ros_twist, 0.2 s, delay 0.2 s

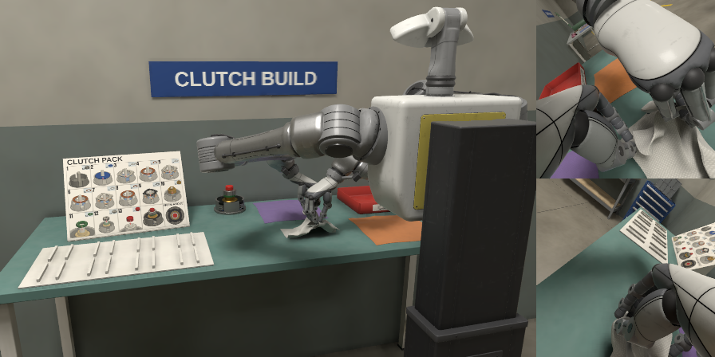R 443 153 73, 0 0 -100, 0 100 0, 0, tips 18 44 133, 25 60 135, 6 59 134, -11 46 60. L 541 149 72, -8 0 -100, 7 100 -1, 0, tips 17 -43 132, 18 -59 134, 7 -48 68, -11 -47 60. Base. Camera -825 635 564, 94 -23 -25, -24 -97 0

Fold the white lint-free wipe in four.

right_twist: {linear: {x: 0.001, y: -0.004, z: 0.012}, angular: {x: 0.00, y: 0.00, z: 0.00}}
right_gripper: {position: 0.000}
right_thumb: {thumb_x: 0.000, thumb_y: 0.000, thumb_z: 0.000}
right_index: {index_x: 0.000, index_y: 0.000, index_z: 0.000}
right_middle: {middle_x: 0.000, middle_y: 0.000, middle_z: 0.000}
right_ring: {ring_x: 0.000, ring_y: 0.000, ring_z: 0.000}
left_twist: {linear: {x: 0.002, y: 0.003, z: 0.009}, angular: {x: 0.00, y: 0.01, z: 0.04}}
left_gripper: {position: 0.000}
left_thumb: {thumb_x: 0.000, thumb_y: 0.000, thumb_z: 0.000}
left_index: {index_x: 0.000, index_y: 0.000, index_z: 0.000}
left_middle: {middle_x: 0.000, middle_y: 0.000, middle_z: 0.000}
left_ring: {ring_x: 0.000, ring_y: 0.000, ring_z: 0.000}
cmd_vel: {linear: {x: 0.000, y: 0.000}, angular: {z: 0.00}}
